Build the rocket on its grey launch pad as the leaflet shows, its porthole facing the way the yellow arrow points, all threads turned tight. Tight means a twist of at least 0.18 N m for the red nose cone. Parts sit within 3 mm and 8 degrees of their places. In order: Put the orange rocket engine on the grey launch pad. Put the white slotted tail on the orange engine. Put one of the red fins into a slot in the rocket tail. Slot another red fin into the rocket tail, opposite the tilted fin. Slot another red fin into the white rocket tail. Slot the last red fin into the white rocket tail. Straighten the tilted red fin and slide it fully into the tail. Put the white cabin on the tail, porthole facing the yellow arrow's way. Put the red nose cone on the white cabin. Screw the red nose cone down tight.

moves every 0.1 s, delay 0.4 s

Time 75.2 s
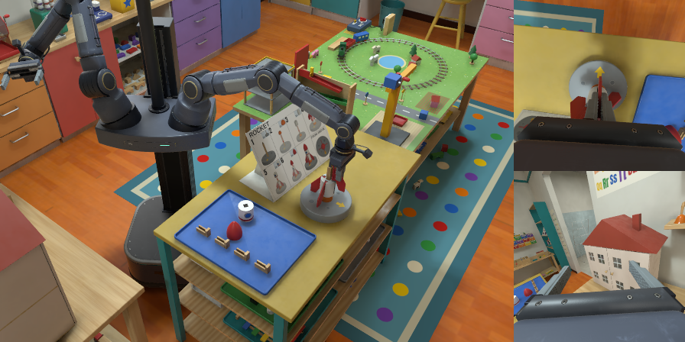C541 R284726626514508401401510487110e330667696 L576793578500600500441500420005e512709615

hold
L499506501
hold
hold
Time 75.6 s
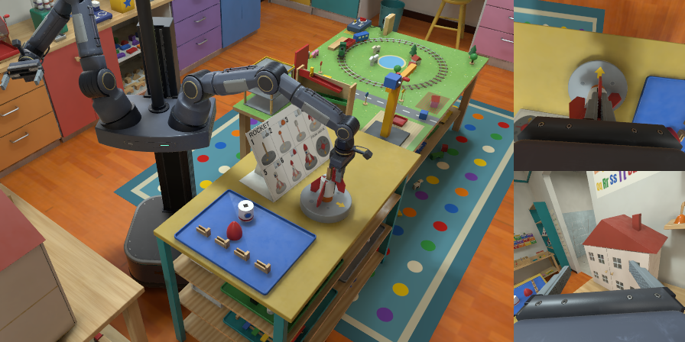C541 R284726627514508401401510487110e330667696 L576795578500600500443500418005e512710615

L499500501
L499494501
L500493501
hold
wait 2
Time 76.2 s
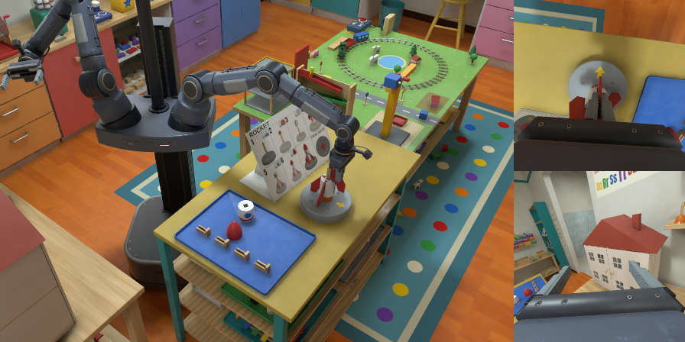C541 R284726626514508401401510487110e330667696 L576795578500600500443500418005e512710615

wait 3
L499502500
L500506500
L500507501
L500505501
L499503501
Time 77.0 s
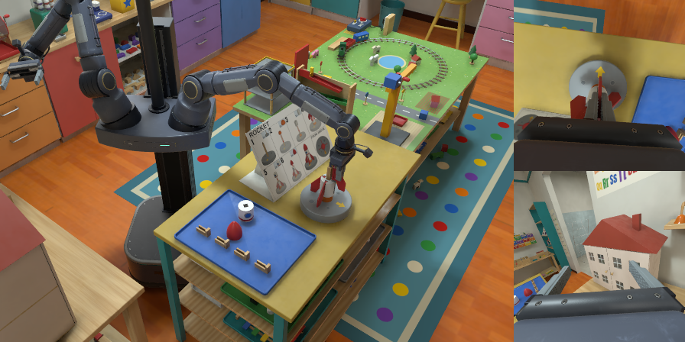C541 R284726626514508401401510487110e330667696 L576793578500600500443500418005e512709615

hold
hold
L499509500
L499520500
